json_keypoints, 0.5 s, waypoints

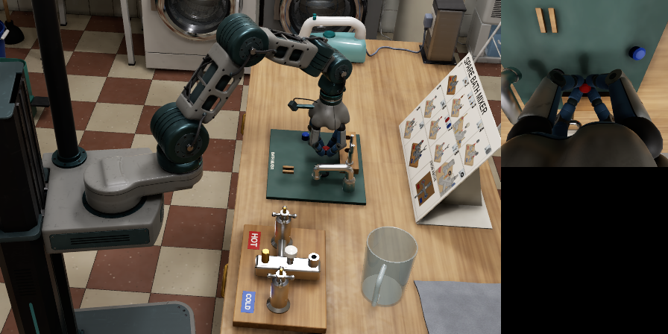R 625 161 53, 2 0 -100, 83 56 2, 14, tips 0 -15 158, 17 0 157, 0 18 158, -17 0 157. Base. Camera 187 -1316 1221, 12 77 -63, 99 -13 3
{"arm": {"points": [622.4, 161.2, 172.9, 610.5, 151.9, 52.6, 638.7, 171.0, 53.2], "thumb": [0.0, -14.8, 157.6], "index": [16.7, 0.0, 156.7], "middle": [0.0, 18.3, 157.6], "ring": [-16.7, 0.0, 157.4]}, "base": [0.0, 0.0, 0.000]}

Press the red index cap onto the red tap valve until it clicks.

{"arm": {"points": [544.5, 88.2, 263.1, 578.2, 88.6, 147.5, 594.0, 99.8, 154.0], "thumb": [0.0, 0.2, 149.6], "index": [-3.3, 0.0, 145.6], "middle": [-1.0, -5.8, 144.6], "ring": [6.3, 0.0, 144.4]}}
